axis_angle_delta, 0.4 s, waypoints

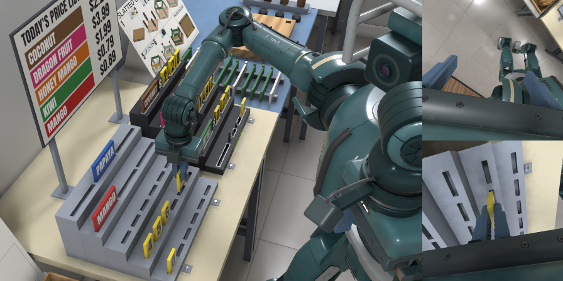R 393 -282 114, 0 0 -100, -86 51 0, 7. L 269 318 543, 0 0 -100, 0 -100 0, 110. Base. Camera 516 598 1025, -17 -73 -67, -98 21 1

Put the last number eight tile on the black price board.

right position: -3.7 -4.5 5.4; rotation: -0.53 0.76 0.38 0.1; gripper: 0.0
left position: 0.0 0.0 0.0
base: 0.0 0.0 0.0
